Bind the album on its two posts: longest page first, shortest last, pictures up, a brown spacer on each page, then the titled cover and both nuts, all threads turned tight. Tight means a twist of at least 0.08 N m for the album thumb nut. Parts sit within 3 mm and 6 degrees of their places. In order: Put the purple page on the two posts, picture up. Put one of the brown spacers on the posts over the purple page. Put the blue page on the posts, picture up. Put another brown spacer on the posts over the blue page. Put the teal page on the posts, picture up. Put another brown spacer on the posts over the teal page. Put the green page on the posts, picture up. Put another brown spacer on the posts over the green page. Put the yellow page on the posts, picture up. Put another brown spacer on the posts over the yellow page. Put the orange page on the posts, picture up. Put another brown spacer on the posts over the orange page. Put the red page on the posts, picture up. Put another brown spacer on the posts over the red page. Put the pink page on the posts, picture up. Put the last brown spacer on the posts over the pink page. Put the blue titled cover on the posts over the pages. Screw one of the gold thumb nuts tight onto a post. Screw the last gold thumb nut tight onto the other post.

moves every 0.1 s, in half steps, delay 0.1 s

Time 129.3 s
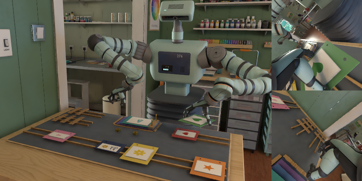C514 R469597562497600502408496538025t514513590i513566592m505536562e441515585 L567598510492600496569503428081t513522597i518401599m503401600e651556522

R407498543 L446496531500528500500
R407496543 L446494531498528501500
R408496545498500501500 L447496533498528501500
R410500544 L449498532500526500500
R413508541 L449498532501528502500
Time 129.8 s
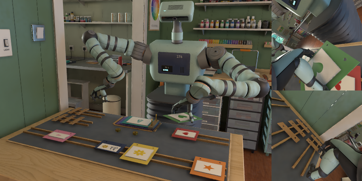C514 R446597572497600501408497538025t514513590i513566592m505536562e432511606 L553598518491600498550503413081t513522597i518401599m503401600e638560516

R418522540 L447496530501528502500
R424536536 L447496530500528500500
R435544530 L449496532500528500500
R451548525 L449498532498528501500
R469540516 L449498532498528501500
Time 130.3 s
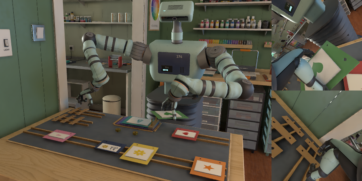C514 R425607582497600502408496538025t514513590i513566592m505536562e429514623 L538598526491600501525503403081t513522597i518401599m503401600e619561512

R484524509 L450496530500528500500
R495512504 L449496529501528502500
L450496530500528503500
R503496500500498500500 L450496530498526501500
L449496532498526501500
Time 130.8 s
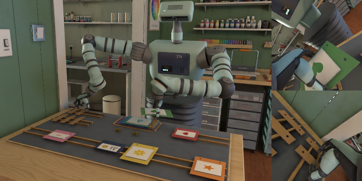C514 R421612583497600502408496538025t514513590i513566592m505536562e428517623 L522598535491600504496503400081t513522597i518401599m503401600e594559513

L449500532498528501500
L450502530500528500500
L452504529500526500500
L455506527500524503500
L464508522500520503500
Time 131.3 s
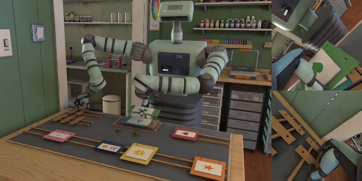C514 R421612583497600502407496538025t514513590i513566592m505536562e428517623 L508600543492600506470503405081t513522597i518401599m503401600e573556520

L473510518498516501500
L484508512498512501500
L493504508
L500502503t499497501i500502501
hold
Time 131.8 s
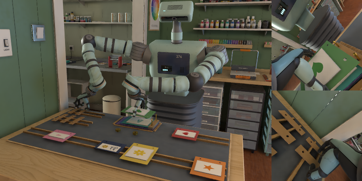C514 R421612583497600502407496538025t514513590i513566592m505536562e428517623 L503602546493600506462503408081t513522597i518401599m503401600e567556525

hold
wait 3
R506496501
L506496501
hold
R503496500
